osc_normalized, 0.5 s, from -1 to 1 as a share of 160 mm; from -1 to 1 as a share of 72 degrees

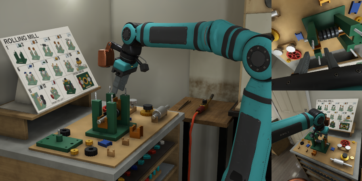R 522 -234 165, 34 -4 -94, 15 99 1, 41. Camera -54 1172 576, 33 -91 -27, -94 -34 0

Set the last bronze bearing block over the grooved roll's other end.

[-0.208, 0.152, 0.196, 0.199, 0.046, -0.655, 0.22]
